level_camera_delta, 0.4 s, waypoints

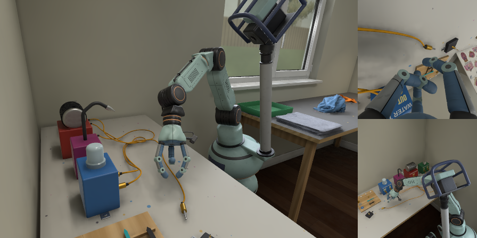R -6 370 579, 4 83 -56, 7 -56 -82, 31, tips 0 29 102, 18 10 146, -18 10 147. Base. Camera 1243, 1 32 95, 100 -4 0

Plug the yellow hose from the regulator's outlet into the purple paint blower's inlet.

R530502462499490499501t500500500i500500500m499500499 B500500500
